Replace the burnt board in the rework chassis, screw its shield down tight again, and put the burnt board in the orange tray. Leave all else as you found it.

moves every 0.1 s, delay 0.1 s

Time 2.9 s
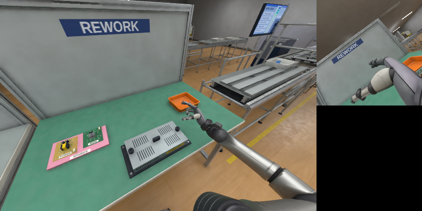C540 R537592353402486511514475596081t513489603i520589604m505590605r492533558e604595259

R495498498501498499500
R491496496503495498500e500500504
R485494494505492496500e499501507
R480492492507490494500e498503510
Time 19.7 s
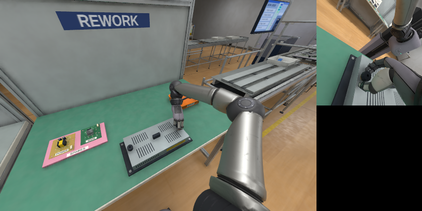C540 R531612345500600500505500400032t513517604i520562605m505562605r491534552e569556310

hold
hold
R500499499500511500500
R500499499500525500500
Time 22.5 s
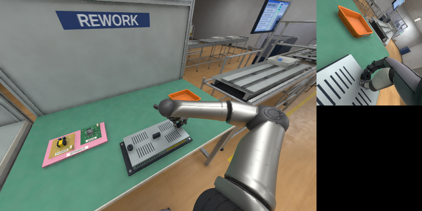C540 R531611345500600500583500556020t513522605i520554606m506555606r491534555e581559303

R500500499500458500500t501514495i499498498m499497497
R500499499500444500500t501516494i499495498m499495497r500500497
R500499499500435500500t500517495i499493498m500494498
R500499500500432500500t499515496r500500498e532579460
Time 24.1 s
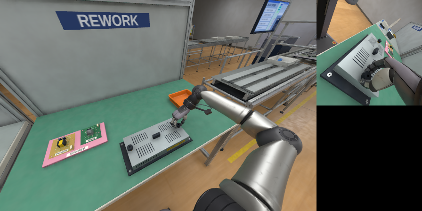C540 R531612345501600500411501454018t514525604i519555604m506556605r491536547e592572295

R499499500500431501500e453471534
R499499500500433500500
R498499499500443500500
R499498499500456500500t500510497i500495499m499494498
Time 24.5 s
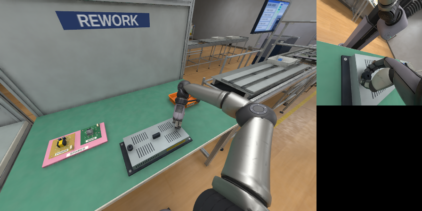C540 R531612345500600500474500403018t513525604i519555604m506556605r491536547e576559307

R499498499500474500500t500504499i500498499m500498499
R499499499500488500500t500499500i500501500m500501500
R499499499t500498500i500502500m501503500
Rt499497500i500504500m500504500
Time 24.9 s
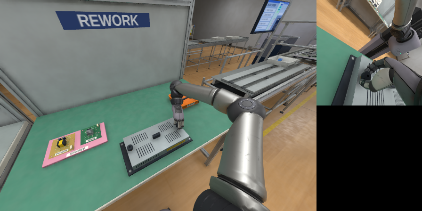C540 R531612345500600500505500400021t514523604i520556604m506557605r491536547e570557310

Rt499497500i500505500m500505500
Ri500503500m500503500
Rt500497500r500499503
R500499499500502499500t499497500i500501500m500501500r500499504
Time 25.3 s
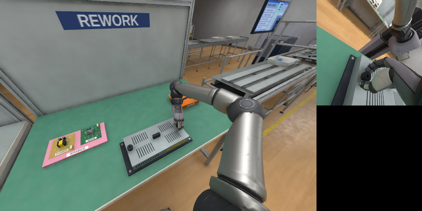C540 R531612345500600500505500400029t513520604i520561605m506561605r491536547e570557310

R500499499500512499500r500499504
R500500499500525500500i500501501r500499505
R500500499500542500500i500501501r500499504
R500500499500556500500t500499500r500499504
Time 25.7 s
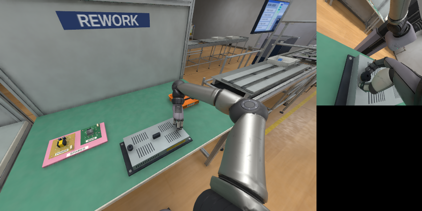C540 R531612345500600500486500401032t513517604i520562605m506562605r492534552e571557310

R500499499500564500500r500500502
R500499499500567500500e547534468
R499499499500568500500
R498499499500568501500
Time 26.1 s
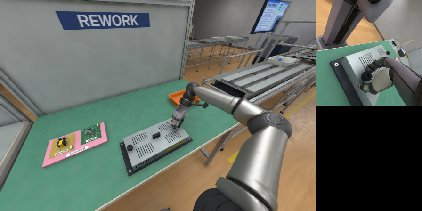C540 R531612345501600500421501439033t513517604i520562606m506562605r492534555e584563301

R498499499500568501500
R498499499500568501500e520563466
R499499500500568501500
R500499500500568500500
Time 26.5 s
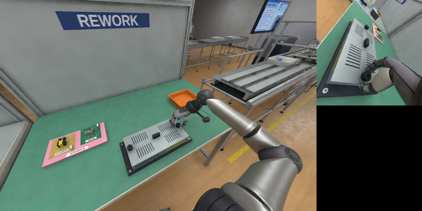C540 R530612345501600500401501517033t513517604i520562606m506562605r492534555e596585289

R500499500500568500500
R499499500500569500500
R499499500501569501500
R499499500501568500500
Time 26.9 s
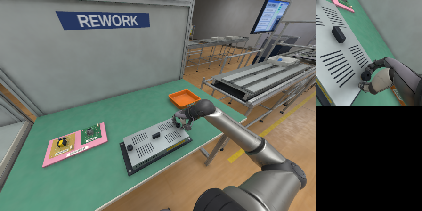C540 R531612345501600499446501584033t513517604i520562606m506562605r492534555e599593282

R499499500501568500500
R498499501501568500500
R498499501501568500500
R499499501501567500500e461436539
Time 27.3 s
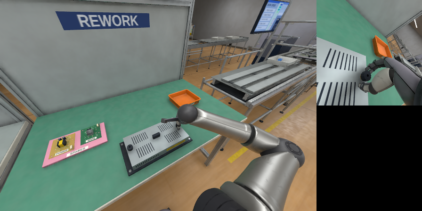C540 R531612345500600499526501597033t513517604i520562606m506562605r492534555e595580291

R499499500501557500500
R500498499501544500500t500504501i500495500m500497501
R500499499501526500500t500511501i500488500m500489501e480477510
R500499499500511500500t500512500m500488500
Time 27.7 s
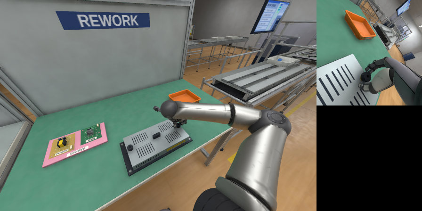C540 R531612345500600500579500561030t513518605i520560606m506561605r492534555e583561302

R499499500500493500500t500505499i500497499m499497499e503494495
R499499500500477500500t501510497i499497498m499499498r500500498
R499499499500458500500t502516494i499494497m499496497
R500499499500443500500t502517495r500500497
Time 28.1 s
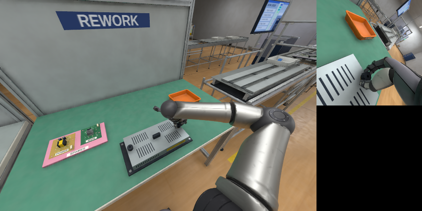C540 R531612345500600500572500569020t513522605i520554605m505555605r492534554e583559302

R500499499500435500500t501518495i499491498m500493498
R500499500501432500500t499517495r500500498e532584460
R499499500501431500500r500500498
R500499500501431500500r500500498
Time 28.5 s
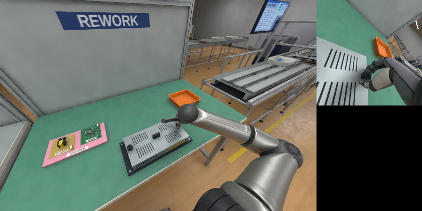C540 R530612345500600499503501600018t514524605i520554605m505554605r492534552e595581291

R500499500501432500500r500500498
R500499500501432501500
R500499500501432501500t499516495m500493497r500501498
R500499500500432501500
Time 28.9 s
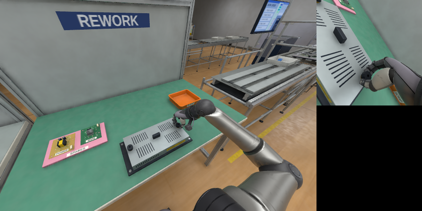C540 R531612345500600499428501569018t513524605i520554605m505555605r492534549e598595282

R500499500500432500500
R500499500500432500500
R500498500500432500500r500501499
R500498500500432500500
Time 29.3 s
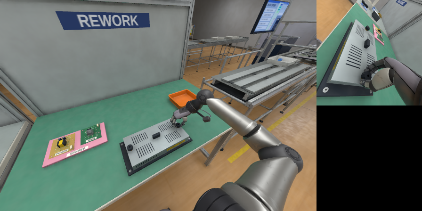C540 R531612345500600500400500494018t513524604i520554605m505555605r492535548e596584289

R500498500500432500500
R499499500500431500500
R499499500500431500500
R499499500500433500500
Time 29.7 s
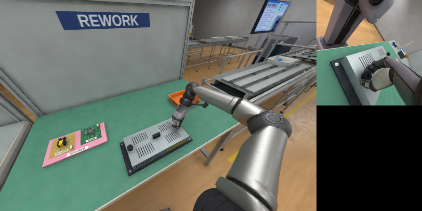C540 R531612345500600500438500422018t512525604i520554606m505555605r492536547e584563302

R499498499500443500500
R499498499500456500500t500512497i499493498m500494498
R499499499500474500500t500504499i500498499m500498499
R499499499500488500500t500499500i500501500m500501500
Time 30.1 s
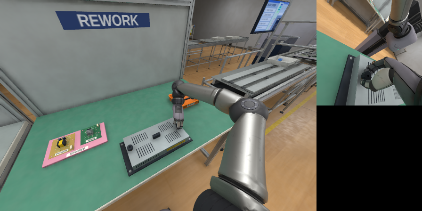C540 R531612345500600500499500400018t512524605i520554606m505555605r492536547e571556309

Rt500498500i500503500m500503500
R500499499500499499500t500497500i500503500m500504500
Rt500496500i500504500m500504500
Rt500494500i500506500m500504500r500499504
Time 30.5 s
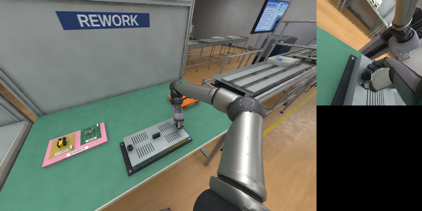C540 R531612345500600500505500400024t512521605i520557605m505559605r492536547e569556310

hold
Rt500497500r500499505
R499499499500504500500r500499504
R499499499500514500500i499500500r500499504
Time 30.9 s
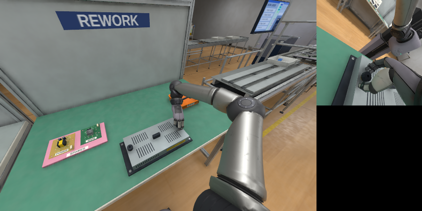C540 R531612345500600500505500400033t512516605i520563606m505562605r492535552e569556310

R500499499500528500500
R500499499501545500500e527512487
R500499499501558500500
R500499499500565501500
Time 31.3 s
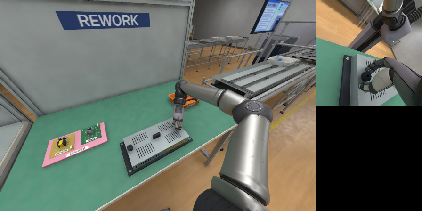C540 R531612345501600500467500406034t512516605i520563605m505562605r492534555e573557308

R500499499500567501500
R499499499499568501500
R498499499499568500500
R497499499499568501500e529568465
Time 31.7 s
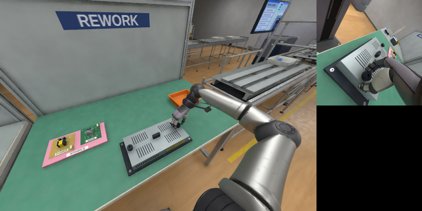C540 R531611345501600500408501460034t512516605i519563605m505562605r492534555e589567297

R498499499500568500500
R500499500500569500500
R501498500500568500500
R500499500500568500500
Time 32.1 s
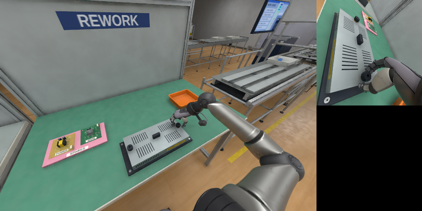C540 R531612345501600500409501541034t512516605i519563605m505562605r492534555e598589286

R499499500501568500500
R499499500501569500500
R498499500501568500500
R499499500501568501500
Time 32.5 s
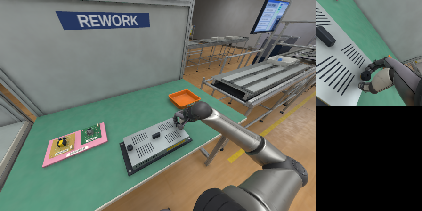C540 R531612345501600499468501595034t512516605i519563605m505562605r492534555e599591283

R499499501501565500500
R499499501501555500500
R499499501501541500500t500507500i500494500m500495500
R499499500501524500500t500513500i500488500m500488500
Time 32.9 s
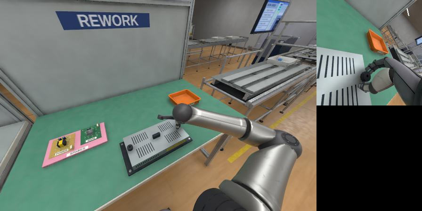C540 R531611345500600499541501591033t512516605i519563606m505562605r492534555e593575294

R500499499500507500500t500504500i500496500m500498500
R500499499500489500500t501507498i500497499m500498499r500500499
R500499500500472500500t502514496i499496498m500497498r500500498
R499499500500455500500t502520493i499492497m500493497
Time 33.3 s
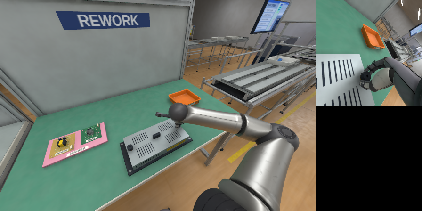C540 R531611345500600500546500589021t513522605i520556605m505556605r492534555e590571297

R500499500500443500500r500500498
R500499500500435500500t500519493i499491497m500493497r500500498
R500499500501433501500r500500498
R499499500501432501500t500518494r500500498e504532481
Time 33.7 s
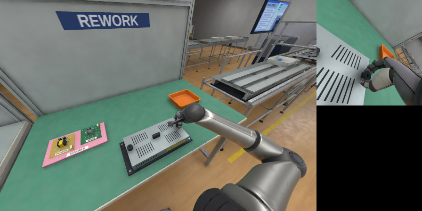C540 R531612345501600498479502598018t514525604i520556605m505555604r492534552e597586287

R499499500501432501500r500500498
R499499500501432501500
R499498500501436501500t500517494m500492497r500500498
R499498500501445501500
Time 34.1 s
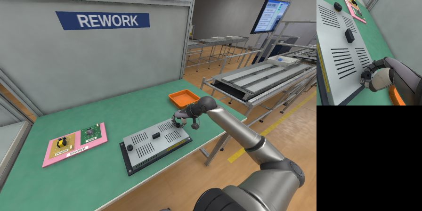C540 R531612345501600499414501551017t514525604i519556605m505555604r492534550e598593283

R499498500501454501500
R499498500500459501500t500517494r500501498
R499498500500461500500
R499499500500462500500
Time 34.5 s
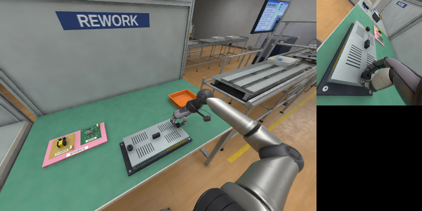C540 R531612345500600500400500496018t514525604i520556605m505555604r492534548e596583289

R499498499500462500500
R499498499500462500500t499517494r500501500
R499498499501462500500
R499498499501462500500
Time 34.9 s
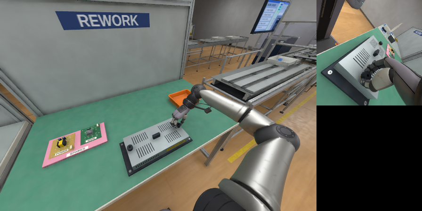C540 R531611345500600499413500451018t513525604i520555605m505555604r492535547e590570296

R499498499500462500500
R499498499500462500500
R499499499500462500500
R499499499500462500500
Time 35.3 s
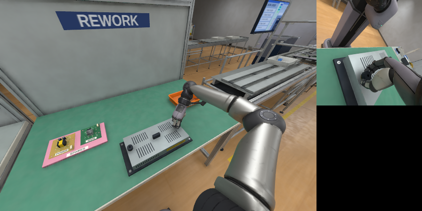C540 R531611345500600500444500417018t512525604i520555605m505555604r492536547e581562304

R499500499500466500500
R499499499500477500500
R500499499
R500499499
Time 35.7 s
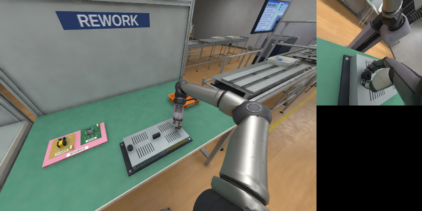C540 R531611345500600499478499403018t511525604i520555605m505555604r492536547e574559308

hold
Rt503518495i499491498m500491497
R499499499501499500500
R499497500500496500500
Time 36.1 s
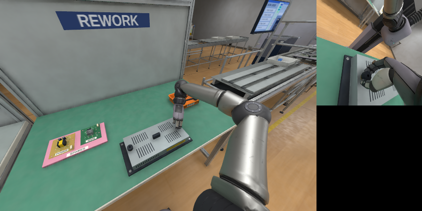C540 R531611345500600500479499402018t512525604i520555605m505555604r492536547e573558309

R499496500500492500500
R500494500500491500500
R500493499500492500500
R500492499500493500500
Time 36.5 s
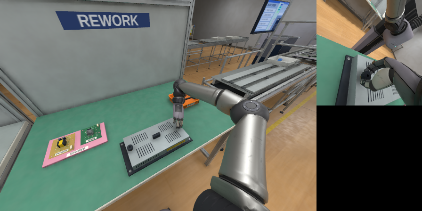C540 R531610345500600500487500401018t513525604i520555605m505555605r492536547e572558309

hold
R499497499
hold
hold
R505496502500507499500
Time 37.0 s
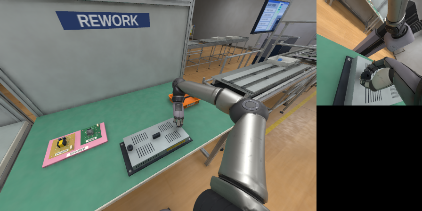C540 R531608345500600499492499400018t513525604i520555605m505555605r492536547e571557309

R512492506501514499500
R521492511501520500500
R528495514500521500500
R531498516500521500500
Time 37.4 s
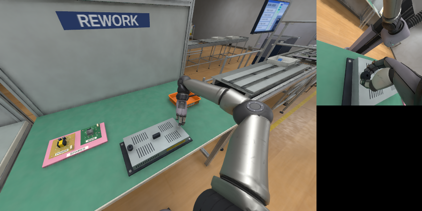C540 R536607348500600500476500403017t513525604i520555605m505555604r492536547e574557308

R532500516500521500500
R530501516500522500500
R528504514500522500500
R523510512500522499500
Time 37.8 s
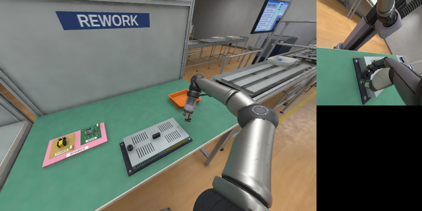C540 R547607354499600500451499413017t513525604i520555605m505554604r492536547e577560306

R517516509500522499500
R510522505500522500500
R505527502501522500500
R502530500501520500500
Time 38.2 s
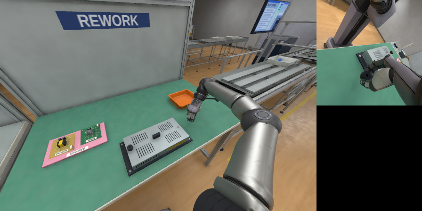C540 R553613357500600499429499429017t513525604i520555605m505554604r492536547e581563305

R500529500501519500500
R499523499500513500500
R499516499500507500500
hold
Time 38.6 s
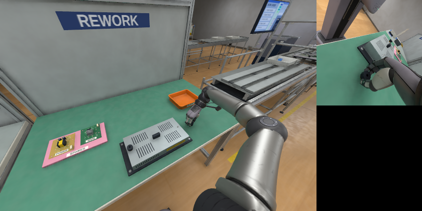C540 R553623357500600500416500445017t513525604i520555605m505554604r492536547e585568302

Rt502514496i499493498m500494498
Rt501505499i500498499m500498499
R500501499500501500500t500499500i500501500m500501500
Rt500498500i500502500m500502500
Rt500497500i500503500m500503500
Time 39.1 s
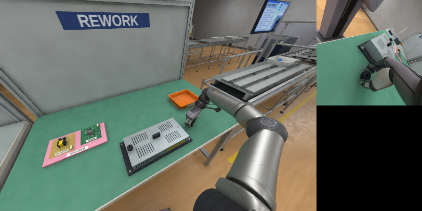C540 R553624357500600500415500447019t513524605i521556605m505555604r492536547e586569302

Rt500496500i500504500m500504500
Rt500494500i500506500m500507500r500499504
Ri499504501m500504501r500498505
Ri499502500r500498505
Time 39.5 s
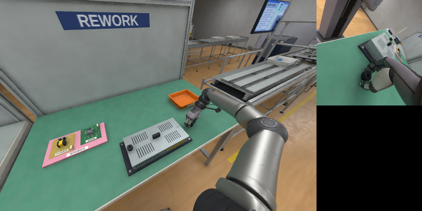C540 R553625357500600500415500447028t512519605i521560605m505560605r492535548e586569301

R499496500r500499504
R499487500r500500503
R499474500500504500500
R499459499500515500500
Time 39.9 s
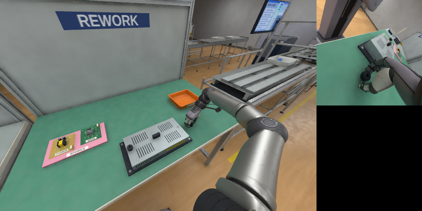C540 R553623357500600500415500447033t512516605i520562605m505562605r492534554e586569301

R496451497500529499500r500500501
R486453491500542500500
R472463484500550500500t500496500i500504500m500505500
R454476475500552501500e519550474
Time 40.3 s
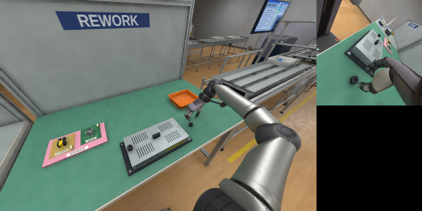C540 R552608356501600500404501474033t512516605i520562605m505562605r492534555e592572295

R441486468500551500500e513538477
R435494463500551500500e507519485
R433497462500551501500
R435499463500550501500
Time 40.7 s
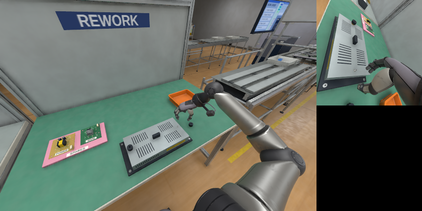C540 R534602347502600500407502535041t512513605i520566605m505567606r492534555e597586287

R436500465500548502500
R437501466500547502500
R438501466500547502500e457420540
R440501467500547501500
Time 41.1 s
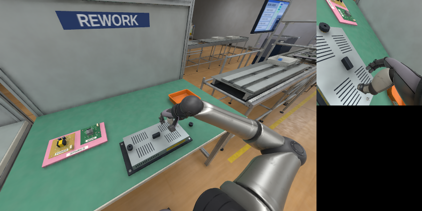C540 R511601334501600500443501582041t512512605i520566605m505567606r492534555e594575293

R441500468500546501500
R442500468500546501500
R442500468501545501500e390443515
R445500469501542501500e395463505
